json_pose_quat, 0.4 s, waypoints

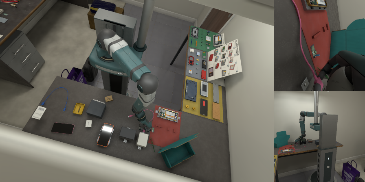R 386 369 37, 57 -4 -82, 2 100 -4, 5, tips 17 33 107, 18 59 108, 6 45 62. Base. Camera 591 208 1102, -45 2 -89, -22 97 14
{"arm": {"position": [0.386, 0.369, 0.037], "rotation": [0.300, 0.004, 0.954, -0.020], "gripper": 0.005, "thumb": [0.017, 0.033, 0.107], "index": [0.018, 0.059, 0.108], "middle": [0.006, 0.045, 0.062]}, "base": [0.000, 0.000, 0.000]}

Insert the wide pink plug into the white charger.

{"arm": {"position": [0.389, 0.371, 0.036], "gripper": 0.000, "thumb": [0.018, 0.042, 0.102], "index": [0.021, 0.048, 0.101]}}
